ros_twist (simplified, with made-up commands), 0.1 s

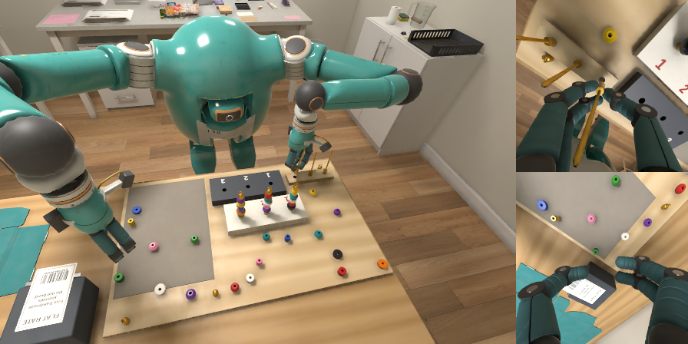R 560 -282 173, 0 0 -100, 79 61 0, 34, tips 0 -26 129, 12 25 131, -12 25 131. L 356 173 71, 1 1 -100, 57 -82 -1, 1, tips 0 9 145, 12 -13 147, -12 -5 146. Base. Camera 840 -95 622, -65 20 -74, 24 97 5

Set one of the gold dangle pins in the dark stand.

right_twist: {linear: {x: 0.000, y: 0.000, z: 0.000}, angular: {x: 0.00, y: 0.00, z: 0.00}}
right_gripper: {position: 0.034}
right_thumb: {thumb_x: 0.000, thumb_y: 0.000, thumb_z: 0.000}
right_index: {index_x: 0.000, index_y: 0.000, index_z: 0.000}
right_middle: {middle_x: 0.000, middle_y: 0.000, middle_z: 0.000}
left_twist: {linear: {x: 0.014, y: -0.122, z: 0.043}, angular: {x: 0.00, y: 0.00, z: 0.00}}
left_gripper: {position: 0.000}
left_thumb: {thumb_x: 0.000, thumb_y: 0.000, thumb_z: 0.000}
left_index: {index_x: 0.000, index_y: 0.000, index_z: 0.000}
left_middle: {middle_x: 0.000, middle_y: 0.000, middle_z: 0.000}
cmd_vel: {linear: {x: 0.000, y: 0.000}, angular: {z: 0.00}}
